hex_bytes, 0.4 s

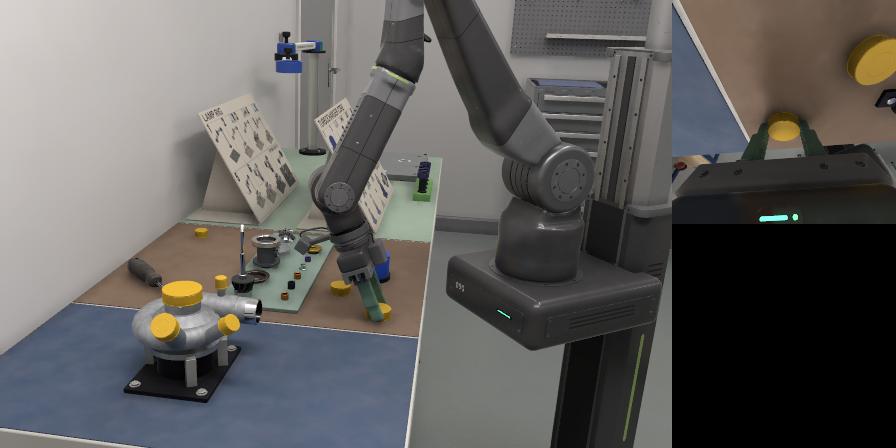R 84 490 1064, 37 93 -7, 18 0 98, 43. Camera 507, 1 30 95, 100 -2 0

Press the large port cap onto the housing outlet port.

7AC7D26E47768917DCB32
